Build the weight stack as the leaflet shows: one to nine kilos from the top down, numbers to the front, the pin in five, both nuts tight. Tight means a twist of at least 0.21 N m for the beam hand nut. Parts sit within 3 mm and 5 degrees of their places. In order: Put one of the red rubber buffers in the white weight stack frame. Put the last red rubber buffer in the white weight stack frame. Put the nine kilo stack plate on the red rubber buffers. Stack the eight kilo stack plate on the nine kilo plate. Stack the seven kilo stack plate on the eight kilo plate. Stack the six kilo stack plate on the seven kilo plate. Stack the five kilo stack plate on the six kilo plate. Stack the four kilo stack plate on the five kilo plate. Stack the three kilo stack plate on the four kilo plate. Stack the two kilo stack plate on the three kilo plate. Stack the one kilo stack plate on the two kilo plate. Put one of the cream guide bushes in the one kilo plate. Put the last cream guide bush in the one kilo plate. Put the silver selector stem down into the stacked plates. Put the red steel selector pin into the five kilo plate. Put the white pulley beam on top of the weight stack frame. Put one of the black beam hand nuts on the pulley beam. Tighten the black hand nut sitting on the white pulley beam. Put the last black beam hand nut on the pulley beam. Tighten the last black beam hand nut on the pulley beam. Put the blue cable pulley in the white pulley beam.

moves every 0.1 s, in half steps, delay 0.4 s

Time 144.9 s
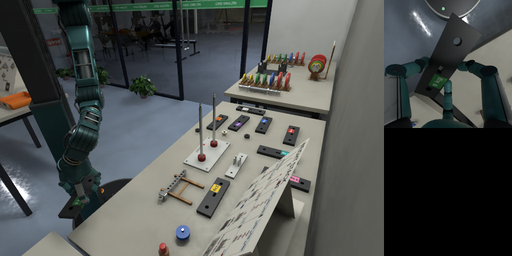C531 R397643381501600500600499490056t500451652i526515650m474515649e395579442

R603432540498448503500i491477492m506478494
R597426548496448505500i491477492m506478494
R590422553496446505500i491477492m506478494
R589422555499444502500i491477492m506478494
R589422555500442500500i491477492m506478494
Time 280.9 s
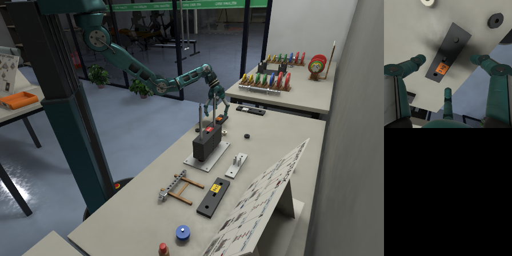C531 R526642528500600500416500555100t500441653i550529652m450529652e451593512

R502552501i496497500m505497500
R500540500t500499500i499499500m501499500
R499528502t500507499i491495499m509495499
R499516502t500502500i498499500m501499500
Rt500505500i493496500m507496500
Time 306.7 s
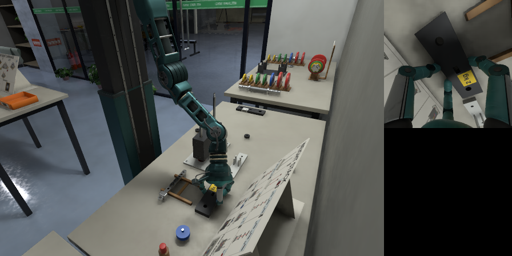C531 R512658386500600501501499600051t500475649i545526652m478513648e476560441

hold
R499500502
hold
R497502500500500503500
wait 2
R497502500502500501500
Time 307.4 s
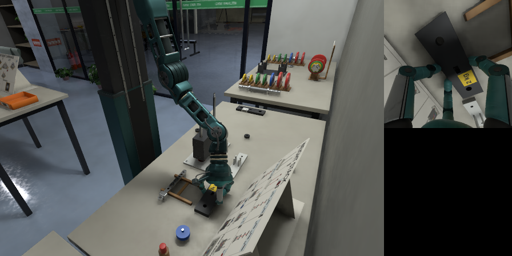C531 R512658386498600501501499600050t500476648i545526652m479512648e477560440

hold
hold
R497484500497500498500
R496466502497500495500
R501442498497498495500
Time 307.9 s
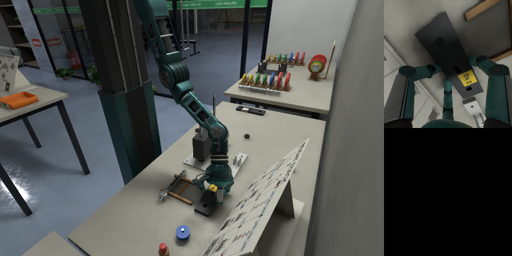C531 R512658386497600502501498600050t500477648i545526652m479512648e477559439

R503432500
R502430501t500516492m517490490
R501444498
R502468497
hold
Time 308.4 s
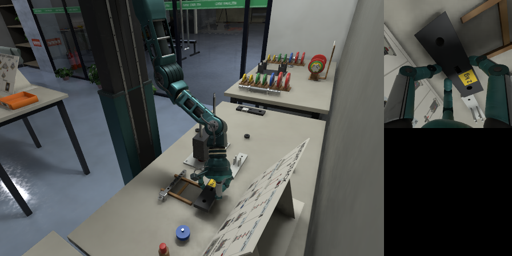C531 R512651386500600500501500600049t500478648i546527652m481511647e472562445

hold
R526466490500504500500
R555436482501508498500
R576412484504510495500
R582404493507510495500
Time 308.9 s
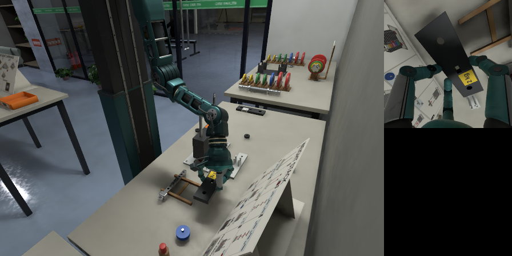C531 R512642386500600500501500600049t500478648i546527653m481511647e468563448

R586398497504510498500
R584396500502510501500
R581392500499512502500
R580392502500512500500
R583392501502510501500
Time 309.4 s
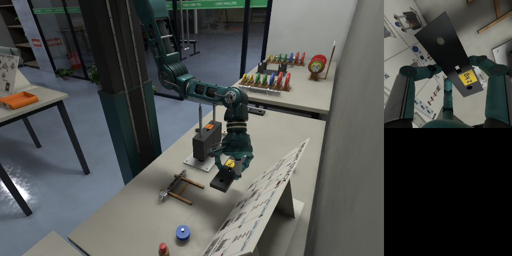C531 R529624383504600503508497600048t500478648i546527653m481511647e476560443

R580394502502510501500
R575396505499510502500
R567404509497510500500
R550422514498508499500
R532442515
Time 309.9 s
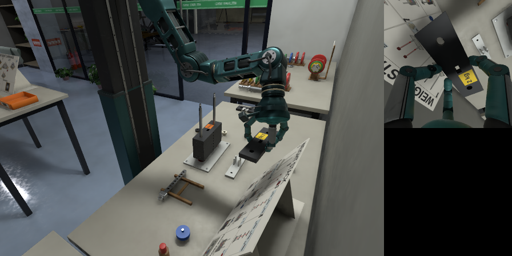C531 R551597383503600502518498598048t500478648i546527653m481511647e495551435

R515466510500502500500
R503482502
hold
hold
hold
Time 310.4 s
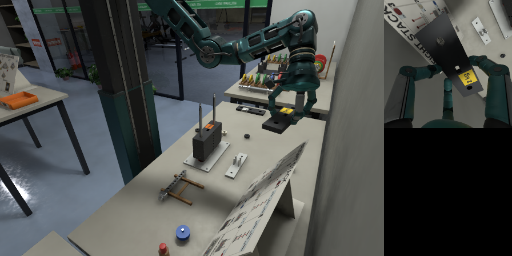C531 R566578386504600500525499597048t500478648i546527653m481511647e511539432

R497494500502500501500
B497500501
R499492502 B488500505
B476500511
B464500516
B454499520
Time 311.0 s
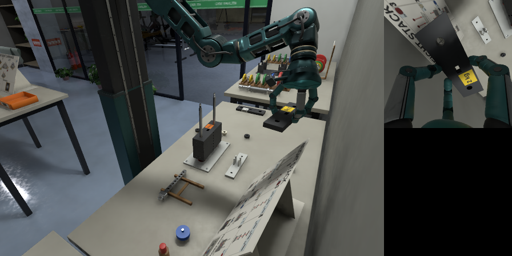C531 R566577386504600500526499597048t500478648i546527653m481511647e512539432

B446499524
R492488507 B440499525
B437499526
B437498528
B439498527
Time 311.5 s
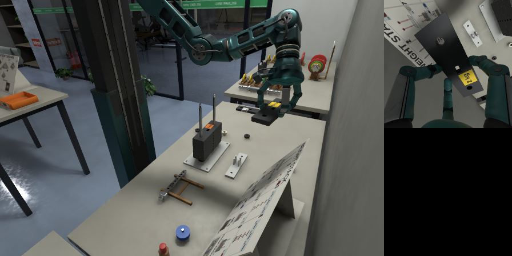C531 R558578400503600500521499598048t500478648i546527653m481511647e501538444

B444499524
B451499520
B460499517
B472500512
R504496495 B485500506
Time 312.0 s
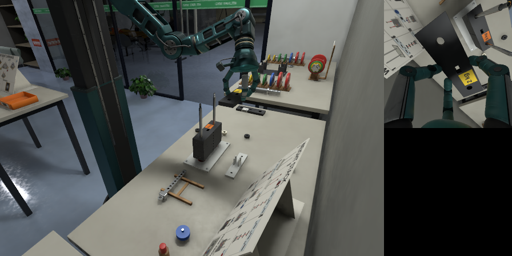C531 R536577431504600500511499599048t500478648i546527653m481511647e475539468

hold
hold
hold
R499494502502500501500
R493490502
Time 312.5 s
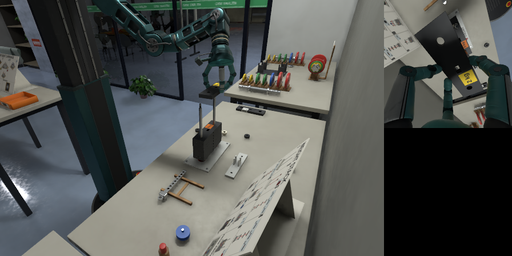C531 R521576447504600500506500600048t500478648i546527653m481511647e459539480

hold
hold
hold
hold
R476506511
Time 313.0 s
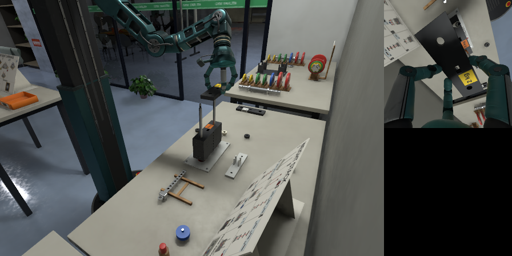C531 R522577446504600501505499600048t500478648i546527653m481511647e460538480

R453514524
R453514524
R469504517
R483508509
R495516503
